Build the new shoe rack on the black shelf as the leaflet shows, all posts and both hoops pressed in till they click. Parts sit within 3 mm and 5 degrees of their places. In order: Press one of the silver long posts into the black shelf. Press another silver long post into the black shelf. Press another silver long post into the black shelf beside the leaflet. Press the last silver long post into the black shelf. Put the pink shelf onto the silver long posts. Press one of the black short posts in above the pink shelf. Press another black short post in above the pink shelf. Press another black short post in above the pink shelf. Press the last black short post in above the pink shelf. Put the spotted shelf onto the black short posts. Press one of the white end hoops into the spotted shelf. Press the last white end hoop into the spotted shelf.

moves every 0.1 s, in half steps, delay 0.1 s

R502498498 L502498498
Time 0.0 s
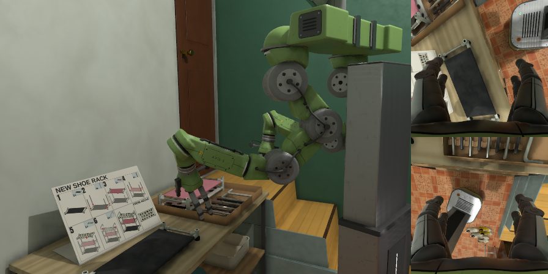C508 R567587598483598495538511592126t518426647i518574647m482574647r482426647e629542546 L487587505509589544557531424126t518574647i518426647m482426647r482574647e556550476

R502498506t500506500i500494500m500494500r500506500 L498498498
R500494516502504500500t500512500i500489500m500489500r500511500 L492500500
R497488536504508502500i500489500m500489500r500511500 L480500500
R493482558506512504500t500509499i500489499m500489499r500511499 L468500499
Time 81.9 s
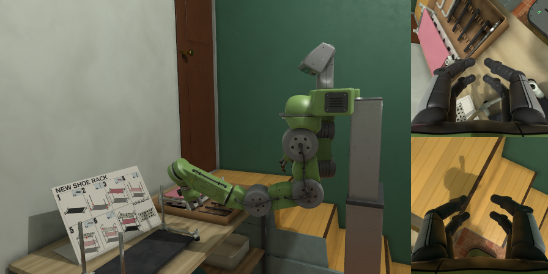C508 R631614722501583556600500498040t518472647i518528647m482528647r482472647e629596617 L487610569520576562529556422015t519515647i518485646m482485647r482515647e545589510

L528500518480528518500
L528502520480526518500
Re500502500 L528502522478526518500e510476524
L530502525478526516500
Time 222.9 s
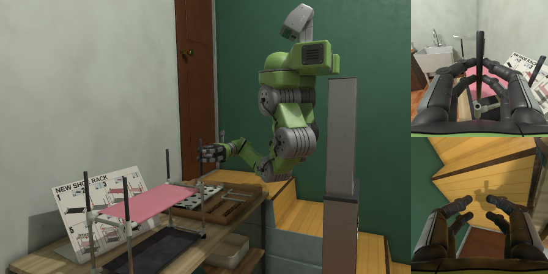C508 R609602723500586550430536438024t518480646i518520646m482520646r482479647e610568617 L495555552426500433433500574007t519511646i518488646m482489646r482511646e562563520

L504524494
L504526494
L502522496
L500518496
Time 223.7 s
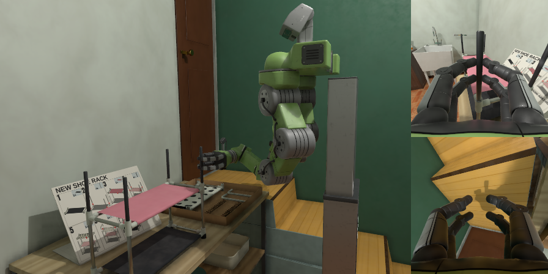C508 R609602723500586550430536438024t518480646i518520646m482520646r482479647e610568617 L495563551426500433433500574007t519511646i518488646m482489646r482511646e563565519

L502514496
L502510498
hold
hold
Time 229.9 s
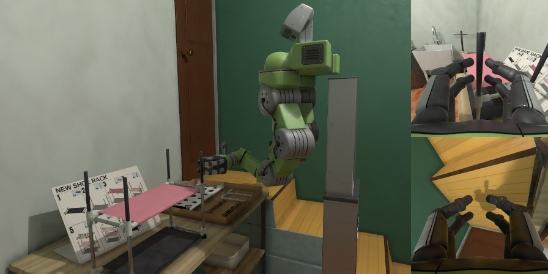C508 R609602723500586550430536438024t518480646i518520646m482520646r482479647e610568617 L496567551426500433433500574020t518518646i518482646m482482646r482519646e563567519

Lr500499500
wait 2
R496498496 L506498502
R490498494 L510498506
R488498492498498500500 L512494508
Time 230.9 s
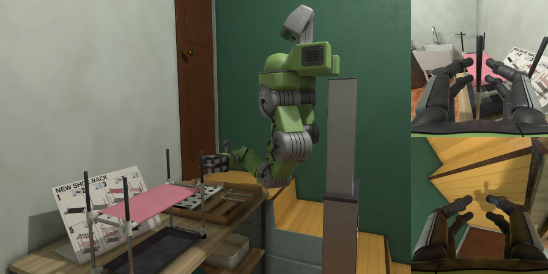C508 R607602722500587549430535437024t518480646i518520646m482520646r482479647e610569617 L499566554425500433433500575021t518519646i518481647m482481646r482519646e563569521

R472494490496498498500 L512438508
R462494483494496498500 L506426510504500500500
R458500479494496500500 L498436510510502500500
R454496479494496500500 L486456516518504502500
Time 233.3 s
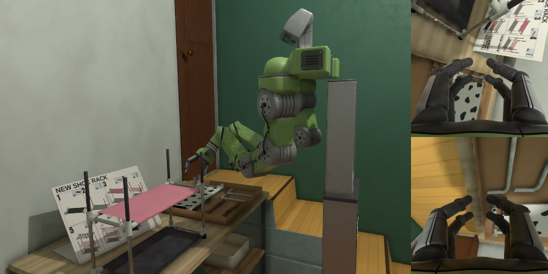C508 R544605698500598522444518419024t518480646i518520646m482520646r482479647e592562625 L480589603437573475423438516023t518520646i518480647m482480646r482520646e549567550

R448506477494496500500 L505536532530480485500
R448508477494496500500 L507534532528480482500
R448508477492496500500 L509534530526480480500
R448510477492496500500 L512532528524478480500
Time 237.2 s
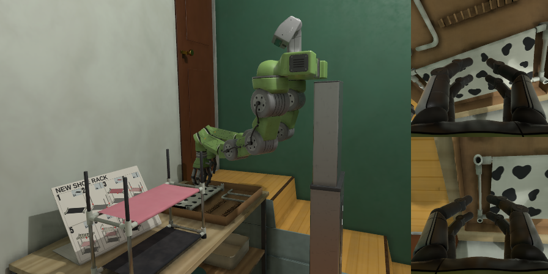C508 R505614711501600504454504411024t518480646i518520646m482520646r482479647e566554663 L493614653497600498426497433023t518520646i518480647m482480646r482520646e535556589

hold
hold
hold
hold
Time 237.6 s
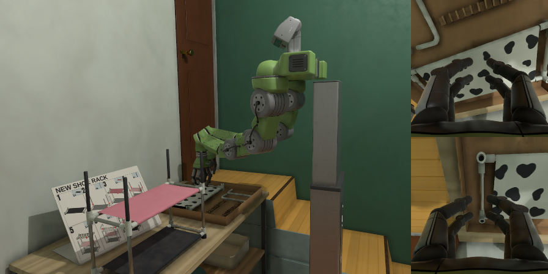C508 R505615714501600503454503412024t518480646i518520646m482520646r482479647e566553664 L493615656497600497426496433023t518520646i518480647m482480646r482520646e535556590

hold
hold
R502502500e496488504 L494496492500498500500e494486500
R500506500 L482492484500494500500e490486494
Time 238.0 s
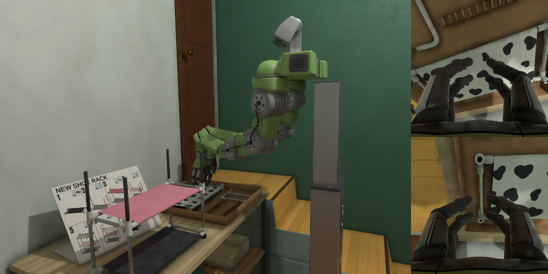C508 R505615713501600503454504411024t518480646i518520646m482520646r482479647e566553664 L493615654497600498426497433023t518520646i518480647m482480646r482520646e535556590

R500506498 L465484465500490500500e484492486
R502508494 L449482447500484500500
R500504496 L433480433500480500500
R500508496 L423486427500478500500
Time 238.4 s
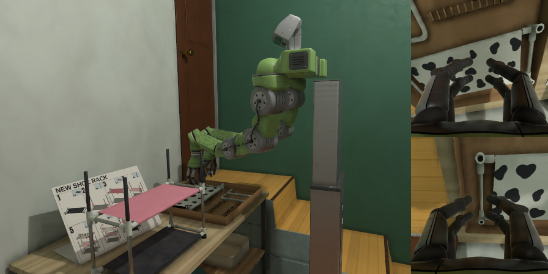C508 R505616713501600503454503412024t518480646i518520646m482520646r482479647e566552664 L484612647498600498433497426023t518520646i518480647m482480646r482520646e533554587

R500510498 L421496425500478500500
R502512498 L421506425500478500500
R502512498 L429518431500478500500
R502510498 L439528441500480502500
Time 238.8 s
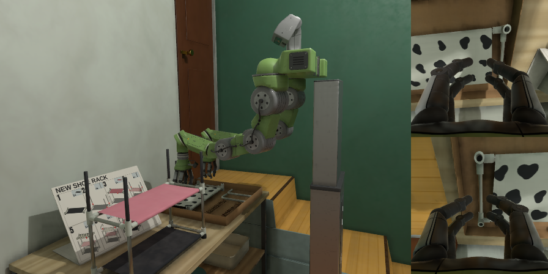C508 R505619713501600503454503412024t518480646i518520646m482520646r482479647e566553664 L467612632499600498445497416023t518520646i518480647m482480646r482520646e525554581

R502508498 L457538455498486502500
R502506496 L472540472500492502500
R502506498 L488532486
R502504498 L500522494
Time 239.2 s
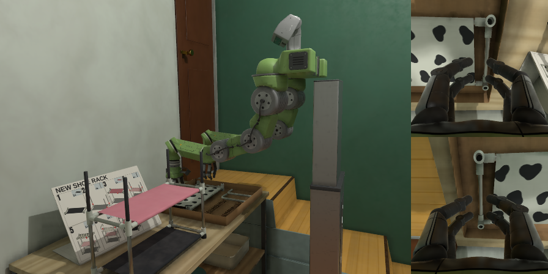C508 R505621712501600503454503412024t518480646i518520646m482520646r482479647e566554664 L458620624499600497453497412023t518520646i518480647m482480646r482520646e520555578

R502502498
hold
L502498500
hold
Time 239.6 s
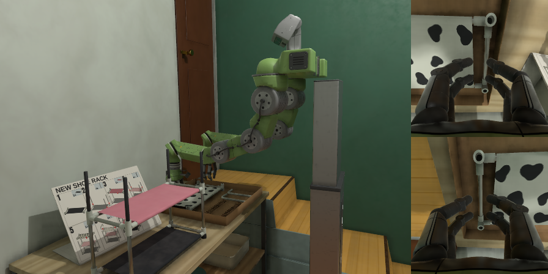C508 R505622712501600503454503412024t518480646i518520646m482520646r482479647e566554664 L458622624498600497453497412023t518520646i518480647m482480646r482520646e521556577

hold
hold
R502498500
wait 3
R504506498e496488504 Le494484504
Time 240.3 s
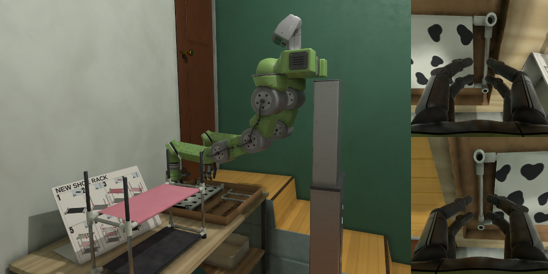C508 R505622713501600503454503411024t518480646i518520646m482520646r482479647e566554664 L458622624498600497453497412023t518520646i518480647m482480646r482520646e521556578

R504516498e494490504
R502528500e494498506
R504538500e492510506 Le498502502
R502534502
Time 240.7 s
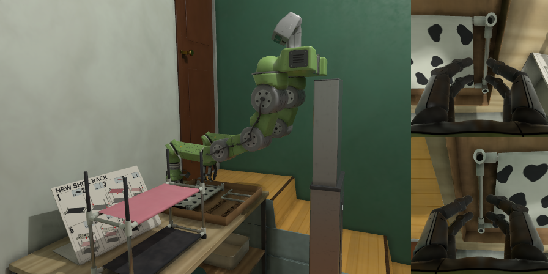C508 R505626713501600503454503411024t518480646i518520646m482520646r482479647e566553664 L458622624498600497453497412023t518520646i518480647m482480646r482520646e520554578

R502530500
R504526500
R504520500
R502514500
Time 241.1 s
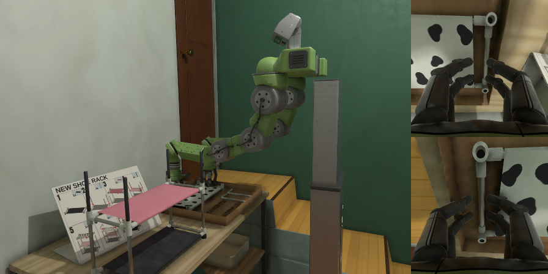C508 R505633713502600503454503411024t518480646i518520646m482520646r482479647e565555665 L458622624498600497453497412023t518520646i518480647m482480646r482520646e520554578

R502510498t500502500i500498500m500498500r500503500
R502506496t500505500i500496500m500496500r500506499
R502506494
R500506492t500505500i500496500m500496500r500505500 L500500498
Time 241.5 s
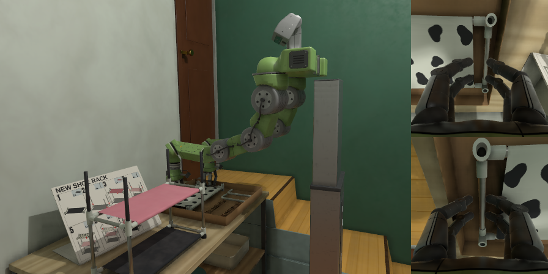C508 R505635714501600503454503411020t518482646i518519646m482519646r482482647e565555666 L458622624498600497453497412023t518520646i518480647m482480646r482520646e520554578

R500504492t500505500i500496500m500496500r500504500
Rt500505500i500496500m500496500r500504500
Rt500505500i500502500m500496500r500505500
Rt500499500m500501500r500505500
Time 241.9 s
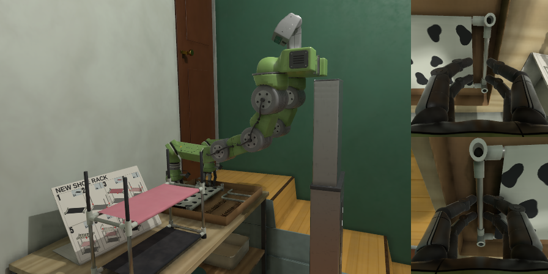C508 R505635713501600503454503411010t518488647i518514646m482514646r482487646e565555665 L458622624498600497453497412023t518520646i518480647m482480646r482520646e520554578

Rt500499500m500501500r500502500
Rt500514493i500481492m500480491r500518491
R504502496500502498500t500528485i500463479m500463478r500535477
R504498498t500535476i500453465m500453464r500545462
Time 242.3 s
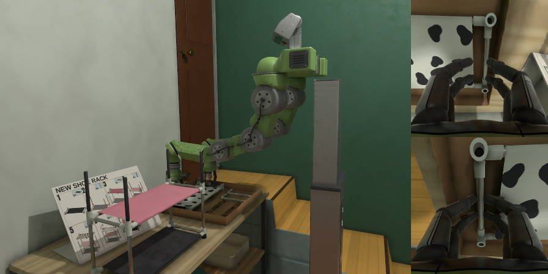C508 R505635713501600503454503411009t518489646i518514645m482514646r482490647e565555665 L458622624498600497453497412023t518520646i518480647m482480646r482520646e520554578

R506492502i500455466
R508486506r500544464
R508482510m500455465r500543465
R510482512
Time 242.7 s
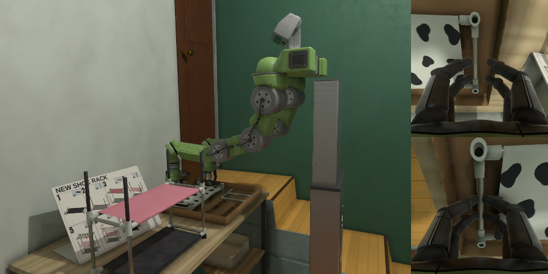C508 R505634713501600502453502412004t518492645i518512645m482512645r482492645e565555666 L458622624498600497453497412023t518520646i518480647m482480646r482520646e520554578

R512486516
R512488516
R508490512
R506494508504500498500t500531479
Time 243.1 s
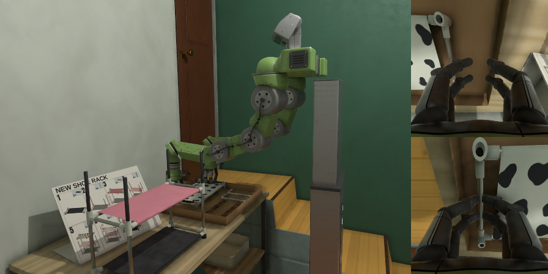C508 R507631717501600502453503412002t518493645i518511645m482511645r482493645e566554667 L458622624498600497453497412023t518520646i518480647m482480646r482520646e520554578

hold
Rt500530479r500540467
R502496498
hold
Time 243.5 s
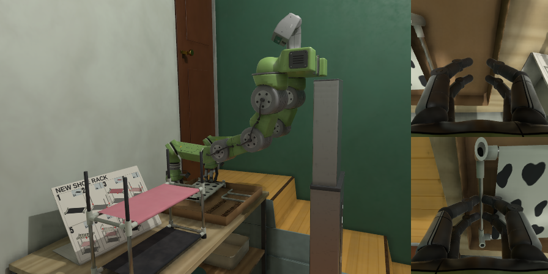C508 R508631718502600503453504412000t518494644i518510645m482510645r482494644e566554667 L458622624498600497453497412023t518520646i518480647m482480646r482520646e520554578

Rt500527481i500460470m500459469r500537471
Rt500522487i500467478m500466477r500530480
Rt500516492i500474486m500474485r500522487
Rt500509496i500483491m500482491r500514493
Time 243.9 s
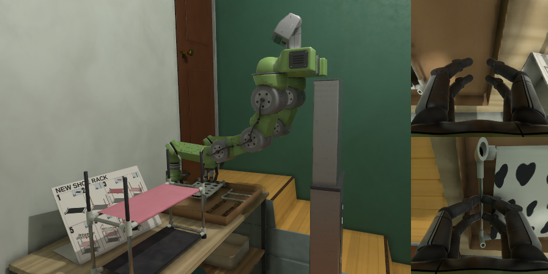C508 R508630718502600503453504412000t519495644i518509644m482509645r482495644e566554667 L458622624498600497453497412023t518520646i518480647m482480646r482520646e520554578

Rt500506498i500487494m500486494r500510496
Rt500505498i500490495m500489495r500507497
Rt500505498i500492496m500492496r500506497
Rt500504498i500493497m500493496r500506497
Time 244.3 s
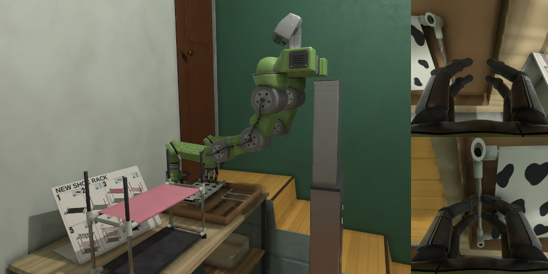C508 R508630718501600503453503412001t519492646i518510645m482510646r482492646e566554667 L458622624498600497453497412023t518520646i518480647m482480646r482520646e520554578

Ri500494497m500494497r500505498
Rt500503498i500495497m500494497r500504498 L502498498
R500500496m500495497 L506498504
R500502494t500503499i500495498 L510500512
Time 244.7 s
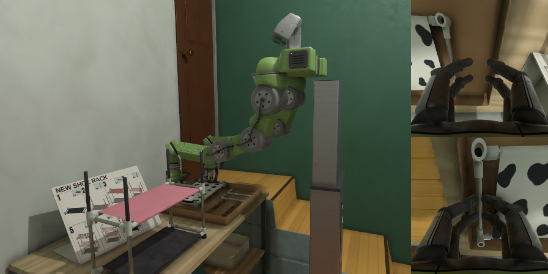C508 R508631718502600503453504412004t519491646i518511646m482511646r482491646e566554667 L458622624498600497453497412023t518520646i518480647m482480646r482520646e520554578

R498504490r500504499 L514500526
R496508488t500503499m500495498 L517502538
R496510488r500503499 L521502542
R496512490 L521502540
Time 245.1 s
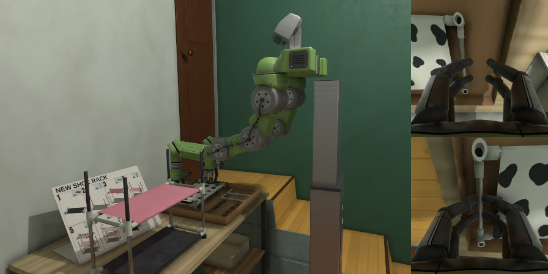C508 R507632717502600504453504412005t519491646i518512646m482512646r482490646e565554667 L461623629498600497453497412023t518520646i518480647m482480646r482520646e521553581

R498510492r500504498 L521502536500500500500
R500508494 L517500530
R502506496 L514500520500502500500
R502508496i500495497 L508500512
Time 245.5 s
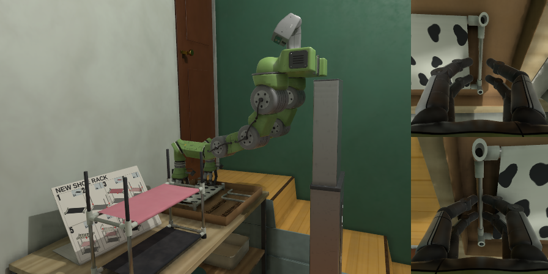C508 R506634716502600504453504412006t519490646i518512646m482512646r482490646e565555666 L465623637498600497453496412023t518520646i518480647m482480646r482520646e521551586

hold
hold
hold
hold
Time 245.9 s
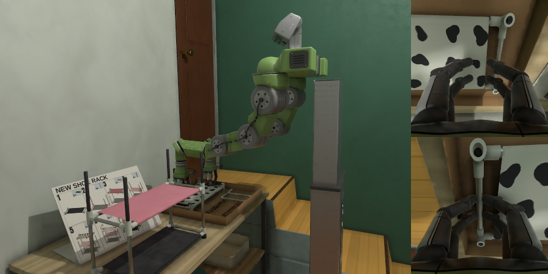C508 R506635716501600504453504412007t519489647i518512645m482512646r482489646e565555667 L466623639498600497453496412023t518520646i518480647m482480646r482520646e521551587

hold
hold
hold
R504506496498500500500t500503499i500497499m500497499r500502499 L496500492i500501500r500499500
